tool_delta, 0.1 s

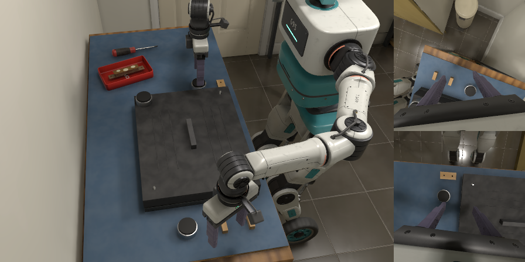R 14 879 1084, 0 100 0, 10 0 -100, 84. L 82 880 462, 0 100 0, -78 0 -63, 84. Base. Camera 1020, 1 74 67, 100 -1 0

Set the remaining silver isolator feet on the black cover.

R500500500 L501500500500500500500 B500500446
